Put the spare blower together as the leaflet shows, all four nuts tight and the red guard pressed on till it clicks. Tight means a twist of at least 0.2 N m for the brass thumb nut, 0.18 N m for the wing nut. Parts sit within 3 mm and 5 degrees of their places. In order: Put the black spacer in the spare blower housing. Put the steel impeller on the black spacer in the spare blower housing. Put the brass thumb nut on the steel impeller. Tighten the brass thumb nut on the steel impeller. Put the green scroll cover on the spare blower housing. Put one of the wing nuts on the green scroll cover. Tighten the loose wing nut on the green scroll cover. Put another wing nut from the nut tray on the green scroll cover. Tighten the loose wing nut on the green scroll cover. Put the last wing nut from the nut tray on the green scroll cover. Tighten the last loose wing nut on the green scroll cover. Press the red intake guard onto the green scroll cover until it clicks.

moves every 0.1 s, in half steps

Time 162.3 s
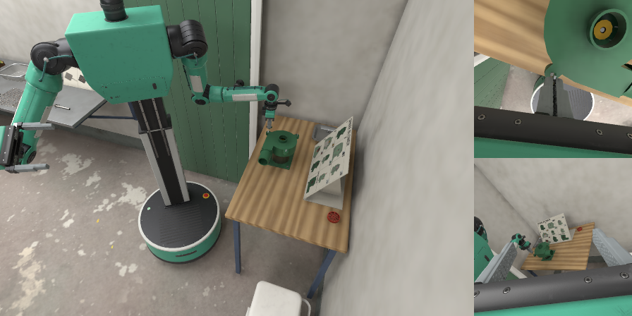C546 R370628384598511518512540409110e283684435 L541745543501600500486500401003e449699558

L498510504
L498508504
L498510502
L500510502
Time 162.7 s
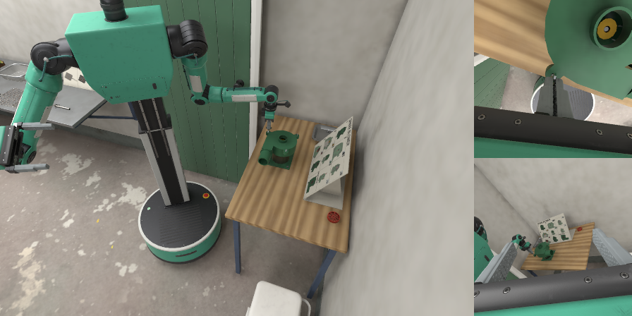C546 R370628384598511518512540409110e283684435 L541747543501600500486500401003e449699558

L500510502
L500510502
L500510502
L500510502
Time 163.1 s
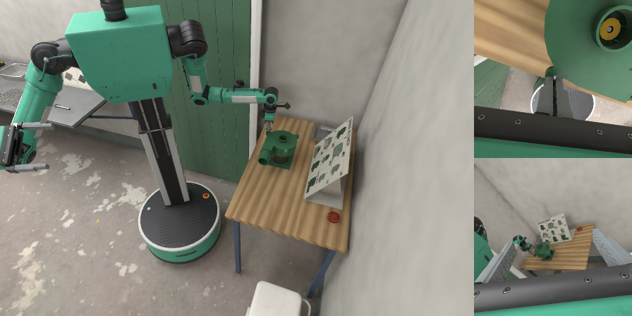C546 R370628384598511518512540409110e283684435 L541749543501600500486500401003e449699557

L500510502
L500508502
hold
hold
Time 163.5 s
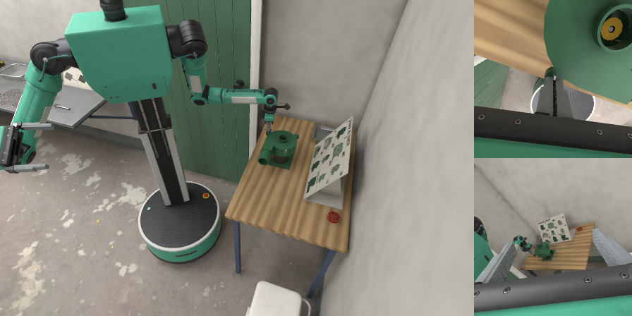C546 R370628384598511518512540409110e283684435 L541750543500600500486500401003e449700557

L502506502500508500500
L502502504500544500500
L500500504500582498500
L502500504498602498500
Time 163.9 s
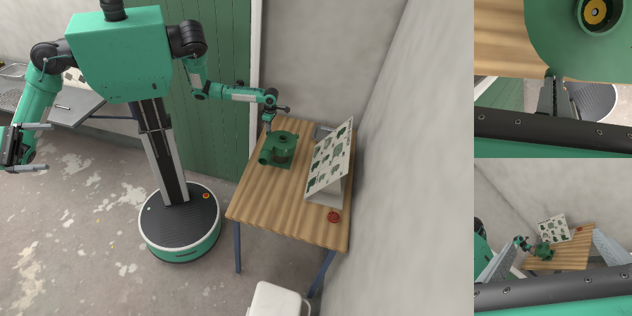C546 R370628384598511518512540409110e283684435 L541750543501600500449501414003e450696564

L502500504498600500500e520452573
L500500504500564500500
hold
hold
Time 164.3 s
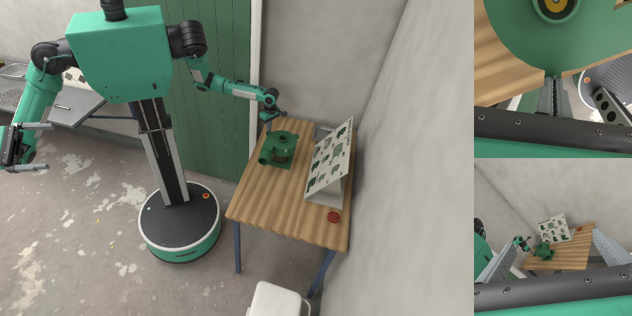C546 R370628384598511518512540409110e283684435 L541750543500600500421500439003e453689574

hold
hold
hold
L500500504500500500528
hold
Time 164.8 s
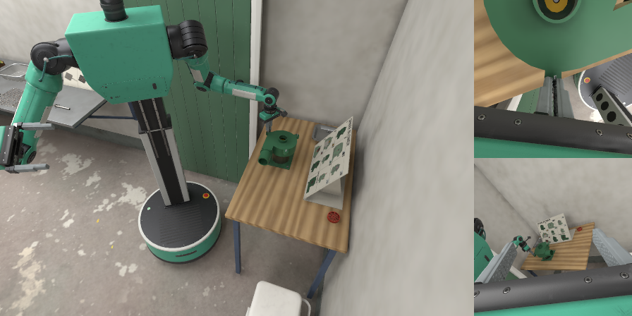C546 R370628384598511518512540409110e283684435 L541750543500600500421500439014e453689574

hold
hold
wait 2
L505500492500498500500
L511504475500492500500
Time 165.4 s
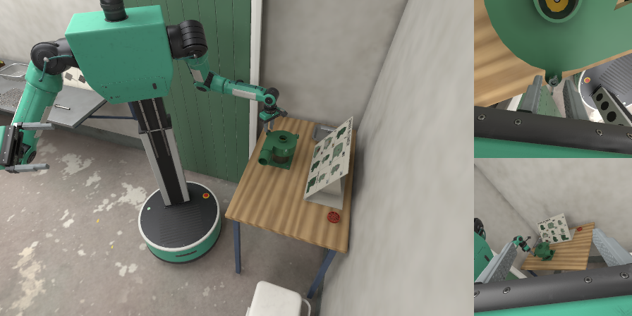C546 R370628384598511518512540409110e283684435 L541750543500600500421500439031e453689574

L508506463500488500500
L494504463500486502500
L481500474500486502500
L471498489500486500500
